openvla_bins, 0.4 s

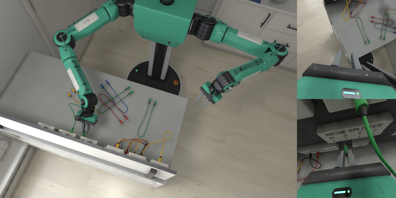R -365 187 1308, -23 86 45, -96 -29 6, 12. L 286 16 1255, -41 51 76, -61 -77 19, 31. Base. Camera 1468, 6 -39 -92

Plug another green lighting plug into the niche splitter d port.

128 128 128 128 128 128 0 128 128 128 128 128 128 71 128 128 128
